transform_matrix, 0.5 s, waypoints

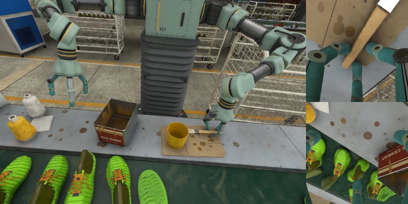R 501 -385 169, 25 -11 -96, -8 99 -13, 123, tips 0 -69 147, 60 34 147, -60 35 147. L 471 252 20, 7 0 -100, -43 -90 -3, 31, tips 0 25 147, 18 -11 148, -22 -13 147. Camera 924 -24 541, -76 -4 -65, -10 99 6
right matrix: -0.966 -0.075 0.246 0.501 -0.104 0.989 -0.107 -0.385 -0.235 -0.129 -0.963 0.169; gripper: 0.123; thumb: 0.000 -0.069 0.147; index: 0.060 0.034 0.147; middle: -0.060 0.035 0.147
left matrix: 0.901 -0.428 0.070 0.471 -0.430 -0.903 0.004 0.252 0.062 -0.034 -0.998 0.020; gripper: 0.031; thumb: 0.000 0.025 0.147; index: 0.018 -0.011 0.148; middle: -0.022 -0.013 0.147

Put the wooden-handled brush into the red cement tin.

right thumb: 0.000 -0.070 0.147; middle: -0.061 0.034 0.147
left matrix: 0.901 -0.428 0.070 0.471 -0.430 -0.903 0.005 0.252 0.061 -0.034 -0.998 0.020; gripper: 0.024; index: 0.009 -0.006 0.148
